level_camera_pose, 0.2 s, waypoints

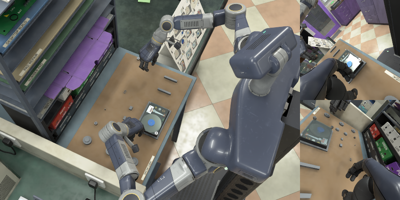R 35 1388 954, 0 100 0, -73 0 -68, 29, tips 15 25 124, 23 68 125, 6 68 125, -10 40 65, -22 39 59. L -28 1376 577, 0 100 0, -67 0 -74, 24, tips 15 -27 124, 24 -66 125, 7 -66 125, -10 -40 66, -21 -39 60. Base. Camera 2359, 2 88 48, 100 -3 0
R509847488500600500427500432029t500500500i500500500m500500500r500500500l500500500 L493844394500600500433500426024t500500500i500500500m500500500r500500500l500500500 B500500500

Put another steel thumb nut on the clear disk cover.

R505848495500600500431500427027t500502500i500499500m500499500r500500501l501500500 L493844393500600500442500419024t500501500m500499500r500500499
